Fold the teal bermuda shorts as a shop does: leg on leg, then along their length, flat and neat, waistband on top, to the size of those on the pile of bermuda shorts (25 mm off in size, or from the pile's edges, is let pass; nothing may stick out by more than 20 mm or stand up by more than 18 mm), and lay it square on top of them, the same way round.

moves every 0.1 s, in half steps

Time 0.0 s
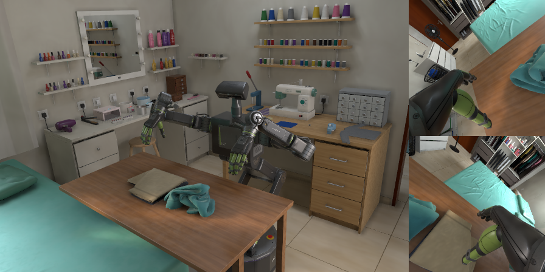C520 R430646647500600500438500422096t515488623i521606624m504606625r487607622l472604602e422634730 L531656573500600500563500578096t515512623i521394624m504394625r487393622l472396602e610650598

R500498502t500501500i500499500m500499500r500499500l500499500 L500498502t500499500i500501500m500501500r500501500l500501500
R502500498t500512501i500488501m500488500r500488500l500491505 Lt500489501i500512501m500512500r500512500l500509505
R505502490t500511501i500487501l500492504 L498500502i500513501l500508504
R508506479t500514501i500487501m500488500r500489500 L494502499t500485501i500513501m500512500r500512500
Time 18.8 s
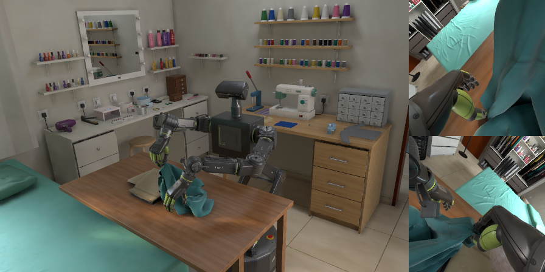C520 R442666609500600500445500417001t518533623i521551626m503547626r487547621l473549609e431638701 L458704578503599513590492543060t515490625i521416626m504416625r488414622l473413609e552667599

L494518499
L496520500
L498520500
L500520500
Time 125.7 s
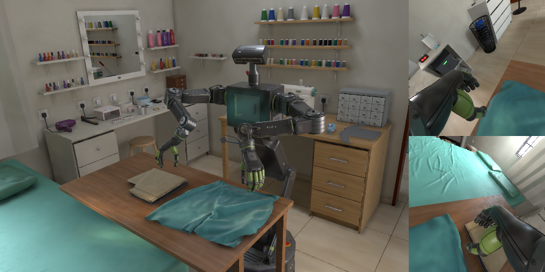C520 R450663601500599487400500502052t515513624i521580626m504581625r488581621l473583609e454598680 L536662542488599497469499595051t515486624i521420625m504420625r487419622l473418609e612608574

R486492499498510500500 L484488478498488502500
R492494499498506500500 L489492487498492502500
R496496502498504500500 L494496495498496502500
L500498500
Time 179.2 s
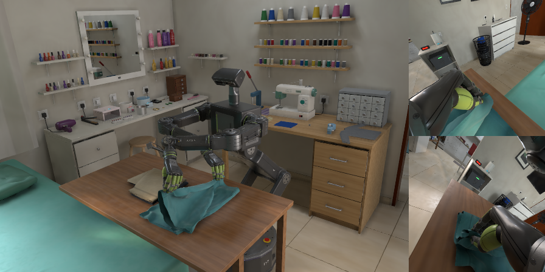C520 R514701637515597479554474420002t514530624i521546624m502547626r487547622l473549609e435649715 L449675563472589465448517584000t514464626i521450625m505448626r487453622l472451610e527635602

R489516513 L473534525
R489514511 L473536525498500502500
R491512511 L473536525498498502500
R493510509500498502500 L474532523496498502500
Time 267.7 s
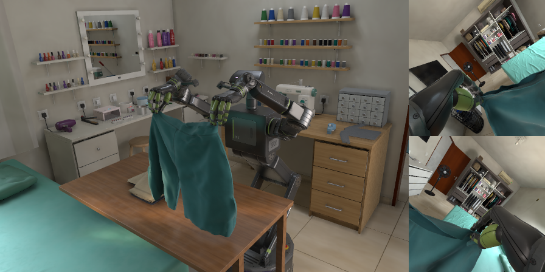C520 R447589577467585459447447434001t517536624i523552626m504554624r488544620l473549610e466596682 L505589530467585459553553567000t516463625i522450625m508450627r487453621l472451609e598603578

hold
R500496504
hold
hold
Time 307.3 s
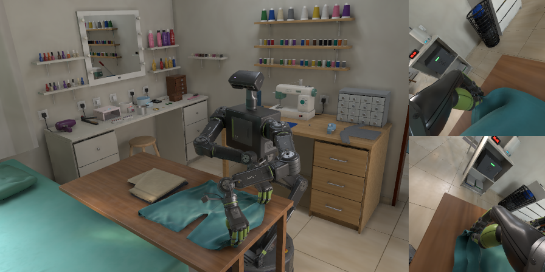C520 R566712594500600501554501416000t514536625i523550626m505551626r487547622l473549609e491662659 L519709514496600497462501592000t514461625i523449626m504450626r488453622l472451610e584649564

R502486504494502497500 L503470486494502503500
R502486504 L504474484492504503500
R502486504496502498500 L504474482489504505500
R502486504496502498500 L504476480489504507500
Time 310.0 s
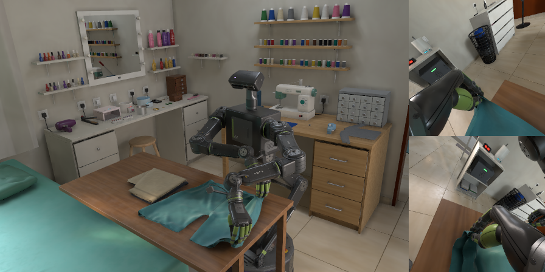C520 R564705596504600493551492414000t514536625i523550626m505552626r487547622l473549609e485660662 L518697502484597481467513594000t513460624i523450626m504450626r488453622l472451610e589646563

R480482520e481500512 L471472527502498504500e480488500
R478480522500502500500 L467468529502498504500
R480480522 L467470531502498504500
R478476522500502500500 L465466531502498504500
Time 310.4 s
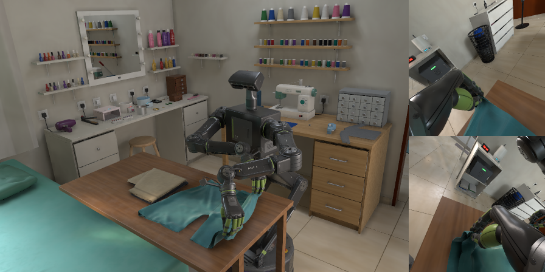C520 R559701600504600493550492414000t514536625i523550626m506552626r487547622l473549609e480660665 L511692507481596482465511593000t513460624i523450626m503449626r488453622l472451610e585644563

R478478522 L465468529502496504500
R478476522498502500500 L465468531502496504500
R476478522 L467468531502498504500
R478478522500502500500e474478516 L467466531502498504500
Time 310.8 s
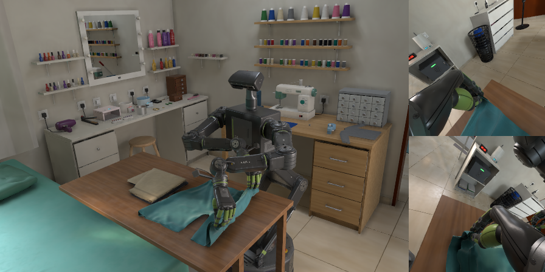C520 R554697604504600492549491413000t514536625i523550626m506552626r487547622l473549609e474657668 L503685513478596482463509592000t513460624i523450626m503449626r488453622l472451610e579642564

R480476522e475462514 L467466531502498504500
R478474522500502500500e474464516 L467464529502498504500
R478472522e476476518 L467462529502496502500
R478470522498502498500e478468518 L467458529502496502500
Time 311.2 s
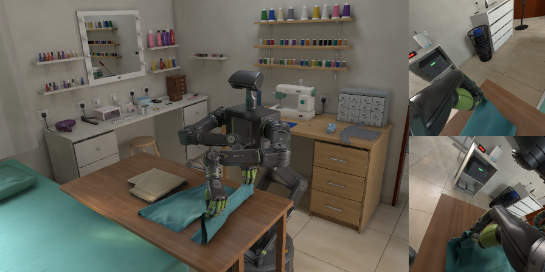C520 R549692608504600492548491413000t514536625i523550626m506552626r487547622l473549609e469651672 L496678519476596483461506592000t513460624i523450626m503449626r488453622l472451610e573639565

R478468520e478452518 L467456531500496502500
R480470520e482458516 L469456529500496502500
R480470522500502500500 L469456529500498504500
R478472522 L469460529500496504500
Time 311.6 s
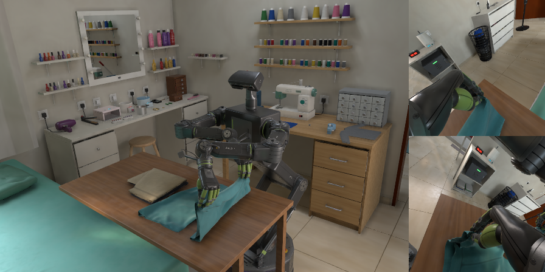C520 R544686612505600492547490412000t514536625i523550626m506552626r487547622l473549609e464643676 L488669524475595483458505591000t513460624i523450626m503449626r488453622l472451610e566635567

R478474522500502500500 L467464531
R478478522 L465472533502496502500e464482519
R478482522498502500500 L465478533502496504500e464484519
R478486522498502500500 L465486533e464490519
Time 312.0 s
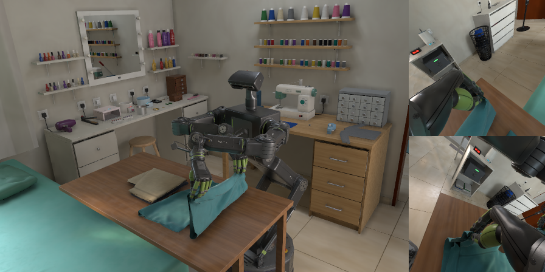C520 R540681616505599491546490412000t514536625i523550626m506552626r487547622l473549609e460640681 L481663531473595483455504589000t513459624i523450626m503449626r488453622l472451610e558632571

R478490522498502500500 L463494532500498504500
R478492522498502500500 L460496534500498504500
R476494524498502498500 L460498536500496504500
R476494524498502498500 L460498538500496504500
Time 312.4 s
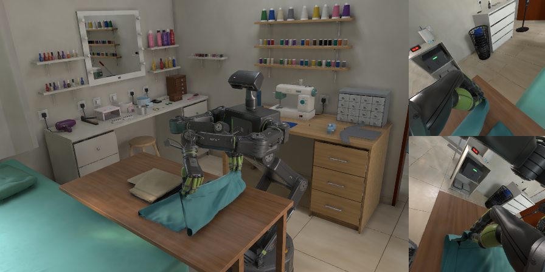C520 R534680620506599489544488411000t514536625i523550626m506552626r487547622l473549609e456640687 L472663537471594482453502588000t513459624i523450626m503449626r488453622l472451610e550631575

R476496524496502498500 L458498540500498504500
R478496524496502500500 L460496538500498504500
R478496522498502500500 L462496536
R482496518498502500500 L467498533500498504500
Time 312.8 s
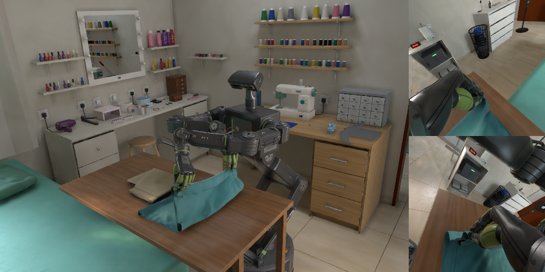C520 R529679624506599487543486411000t514536625i523550626m506552626r487547622l473549609e452641695 L463663545469593482452501588000t513459624i523450626m503449626r488453622l472451610e542631581

R486498517 L473498527
R491498511 L482496518
R495498508498500500500 L489496511
R498498504 L495496506
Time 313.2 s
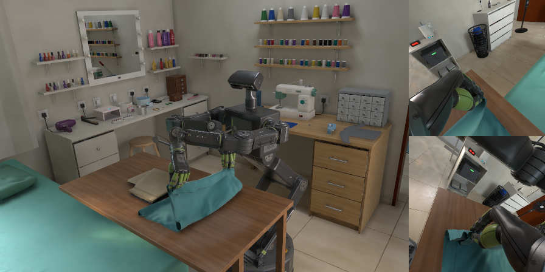C520 R527679626507599486543484411000t514536625i523550626m506552626r487547622l473549609e450642698 L458663549468593481451501587000t513459624i523450626m503449626r488453622l472451610e537632585

L500498504
hold
hold
hold
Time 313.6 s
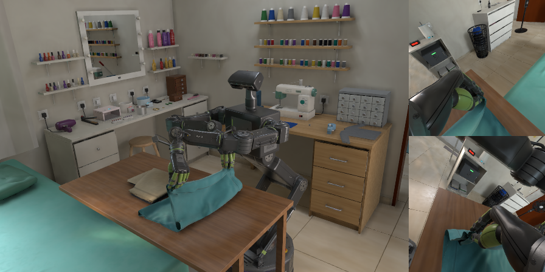C520 R526679626507599486542484411000t514536625i523550626m506552626r487547622l473549609e450642699 L458663549468593481451501587000t513459624i523450626m503449626r488453622l472451610e537632585

hold
hold
R504498502
hold
R502498502
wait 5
L502496500
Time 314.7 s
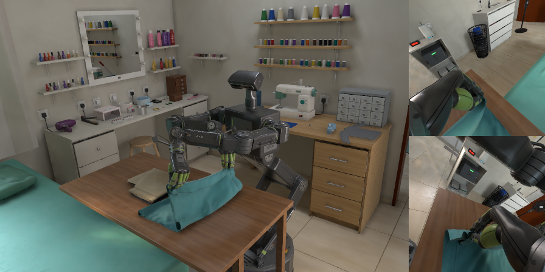C520 R526679626507599486542484411000t514536625i523550626m506552626r487547622l473549609e450642699 L458663549468593481451501587000t513459624i523450626m503449626r488453622l472451610e537632585

R504498500 L504496498 B500498500
R508498497 L508496497 B501496500
R511498495 L510496497 B502494500
R513498493 L513498495e511494491 B502493500
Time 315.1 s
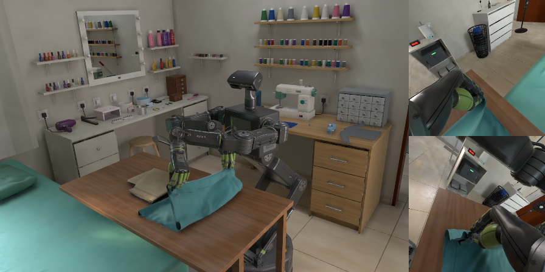C520 R527679626507599486542484411000t514536625i523550626m506552626r487547622l473549609e450642698 L458663549468593481451501587000t513459624i523450626m503449626r488453622l472451610e537632585

R515498491 L515498491 B502491500
R521496490 L519496488 B503489500
R521496488 L521496488 B504487500
R521498486 L521498486 B504486500
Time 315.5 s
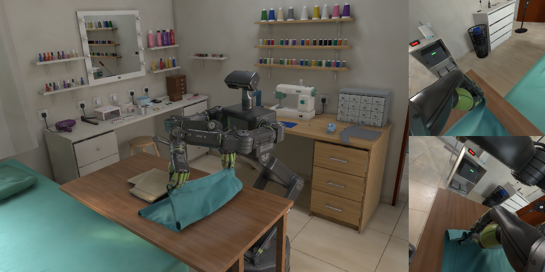C520 R527679626507599486542484411000t514536625i523550626m506552626r487547622l473549609e448642696 L458663549468593481451501587000t513459624i523450626m503449626r488453622l472451610e537631585

R524498484 L523498486 B504486500
R526498484 L526496484 B504485500
R528498483 L528496483 B504485500
R526498484 L526498482 B504484500
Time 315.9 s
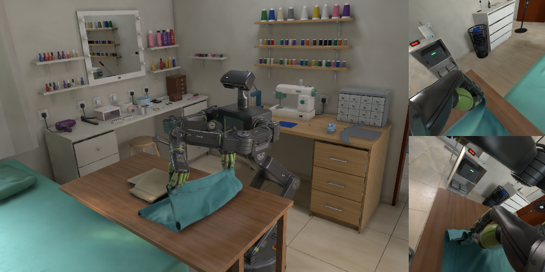C520 R527679626507599486542484411000t514536625i523550626m506552626r487547622l473549609e447642693 L458663549468593481451501587000t513459624i523450626m503449626r488453622l472451610e537632585

R526496484 L526498484 B504484500
R524496484 L524498484 B504485500
R524498484 L523496486 B504486500
R523498486 L523496486 B504487500
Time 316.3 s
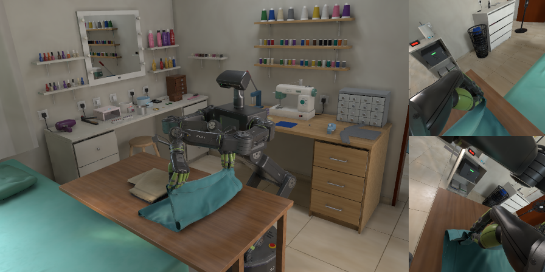C520 R526679626507599486543484411000t514536625i523550626m506552626r487547622l473549609e445641691 L458663549468593481451501587000t513459624i523450626m503449626r488453622l472451610e537632585

R521498488 L521496486 B503488500
R517498490 L519496490 B503489500
R515498491 L515496493 B502490500
R513498493 L513496493 B502492500
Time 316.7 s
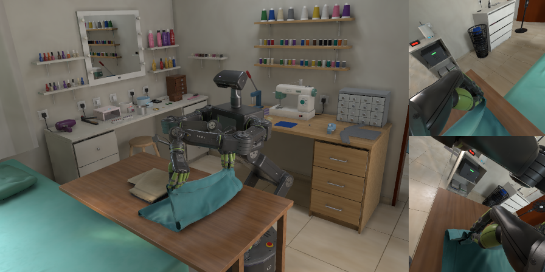C520 R526679627507599486542484411000t514536625i523550626m506552626r487547622l473549609e445641691 L458663549468593481451501587000t513459624i523450626m503449626r488453622l472451610e537633586

R510498497 L508498497 B502494500
R506498499 L506496499
R502498500 B500499500
L504496500
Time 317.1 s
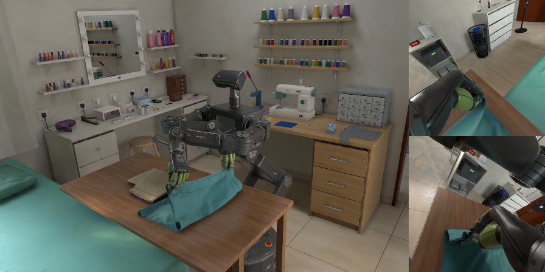C520 R526679626507599486542484411000t514536625i523550626m506552626r487547622l473549609e444641690 L458663549468593482452501587000t513459624i523450626m503449626r488453622l472451610e536633587

L504496502500498502500
hold
L498498504500500500500
hold
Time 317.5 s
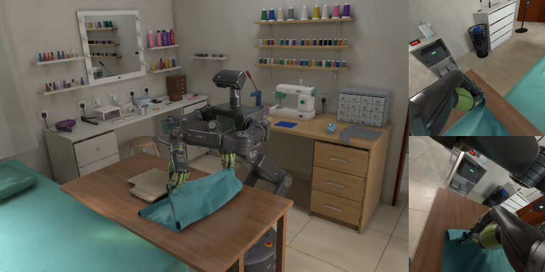C520 R526679627507599486542484411000t514536625i523550626m506552626r487547622l473549609e444641691 L458663549467593481451500587000t513459624i523450626m503449626r488453622l472451610e537633587

hold
hold
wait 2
R498498504 L497500506
R495500508 L493502509
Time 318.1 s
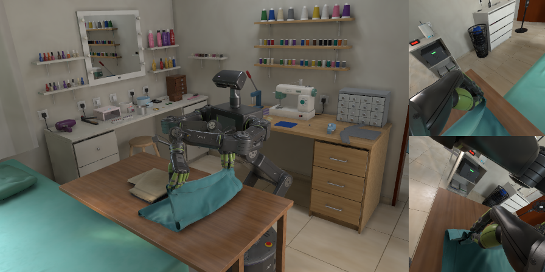C520 R526679627507599486542484411000t514536625i523550626m506552626r487547622l473549609e444641691 L458663549467593482451500587000t513459624i523450626m503449626r488453622l472451610e536633587

R493504509498500500500 L486506515
R491506513 L482510518500500502500
R486508517498502498500 L476516524
R484510519496502498500 L471522525
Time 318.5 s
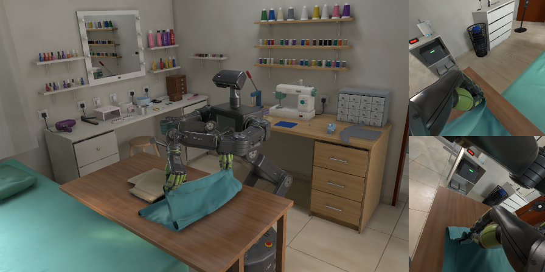C520 R523681629508598484541482411000t514536625i523550626m506552626r487547622l473549609e442643693 L453667553467592482451500587000t513459624i523450626m503449626r488453622l472451610e533635588

R482514518 L469524529500498502500
R480514520496500500500 L467526529
R480516520496502500500 L467526531500500504500
R480516520496502500500 L469528531
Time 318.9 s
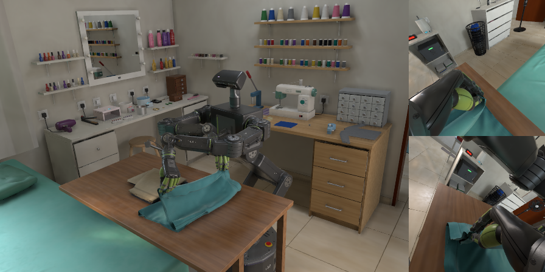C520 R519685632508598481541480411000t514536625i523550626m506552626r487547622l473549609e438646699 L446673559465592481451499587000t513459624i523450626m503449626r488453622l472451610e527638592

R482518522496502498500 L469528529
R482518522 L467530529500500502500
R480520520496500498500 L467528529
R478520520496500500500 L469530531498500502500e472510523
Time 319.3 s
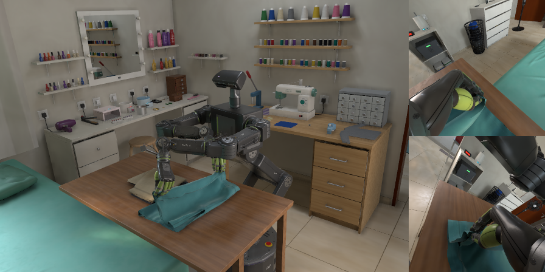C520 R515689636510597479540477411000t514536625i523550626m506552626r487547622l473549609e434651705 L439680564464591482451498587000t513459624i523450626m503449626r488453622l472451610e521642596

R478520522496502500500 L469532531498500504500
R480522522496502500500 L469530529
R480524522496502498500 L469532527500502502500
R480526520496500498500 L469534527500502502500
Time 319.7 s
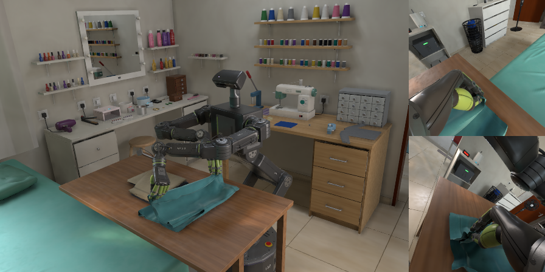C520 R510694640511596476538474412000t514536625i523550626m506552626r487547622l473549609e431656714 L431687570462591481452498587000t513459624i523450626m503449626r488453622l472451610e515645601

R480526520 L471534527
R482524520498500500500 L473532525500500504500
R486520517496502500500 L478526522
R489516513 L482520516500502502500
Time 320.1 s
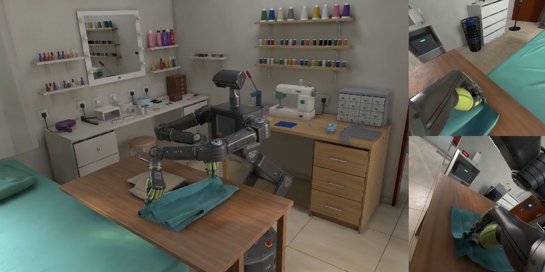C520 R506700644511596473538471412000t514536625i523550626m506552626r487547622l473549609e429661722 L426694575460590481452497588000t513459624i523450626m503449626r488453622l472451610e510648607

R493512509 L487514513
R495506506 L493508507
R500502504 L498502504
hold
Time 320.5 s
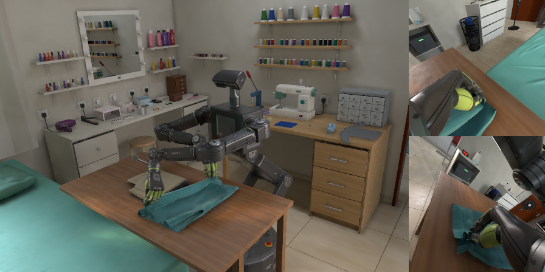C520 R505701645511596473538471412000t514536625i523550626m506552626r487547622l473549609e429662724 L424696576460590482453497588000t513459624i523450626m503449626r488453622l472451610e508650610

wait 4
L504496498
hold
L502496500
hold
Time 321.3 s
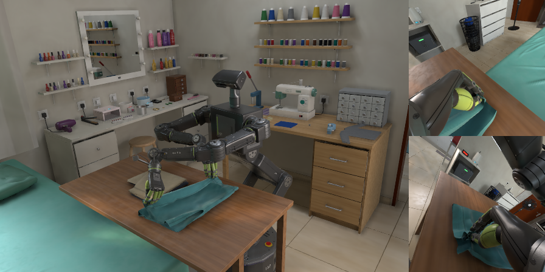C520 R505701645511596473538471412000t514536625i523550626m506552626r487547622l473549609e429662724 L424696576460590482453497588000t513459624i523450626m503449626r488453622l472451610e508650609

hold
hold
hold
R504496498 L506494499
R506494497 L511490495
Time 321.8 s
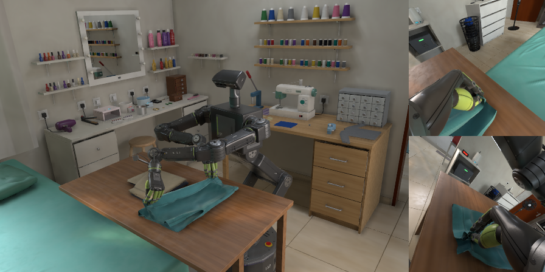C520 R505701644511596473538471412000t514536625i523550626m506552626r487547622l473549609e429662724 L425696576460590482453497588000t513459624i523450626m503449626r488453622l472451610e508650609

R511490493 L517484488
R515486491502500500500 L524478482
R519482488 L530470477500500498500
R520478484502498502500 L535466473e525476468
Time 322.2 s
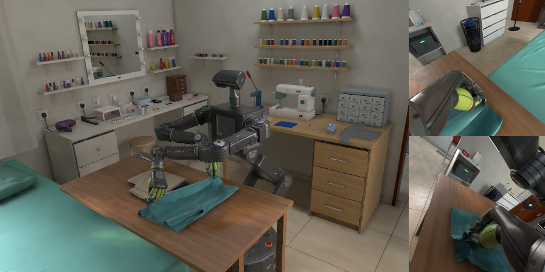C520 R508698642511596475538472412000t514536625i523551626m506552626r487547622l473549609e430660720 L430691572461590482453497588000t513459624i523450626m503449626r488453622l472451610e513648604

R524476482504498502500 L537464472e529478467
R524474482 L539462470500498498500
R524474482504500500500 L539460470
R522476482 L539460472500500498500
